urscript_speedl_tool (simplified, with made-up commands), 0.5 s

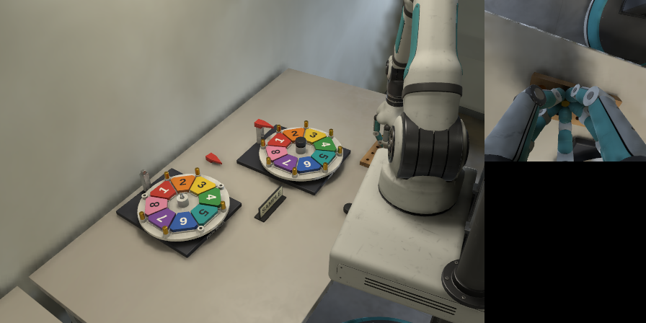R 371 873 1104, 0 100 0, -95 0 -31, 10, tips 0 -13 147, 13 -4 147, 7 10 148, -7 10 148, -12 -4 147. Base. Camera 912, -5 63 77, 100 7 0

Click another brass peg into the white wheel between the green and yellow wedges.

speedl(in_tool([-0.001, -0.001, -0.018, 0.00, -0.01, -0.01]), a=5)
rq_move(221)
set_thumb([0.000, 0.039, -0.028])
set_index([-0.052, 0.017, -0.047])
set_middle([-0.032, -0.044, -0.048])
set_ring([0.030, -0.042, -0.045])
set_little([0.051, 0.016, -0.045])
set_base([0.000, 0.000, 0.000])
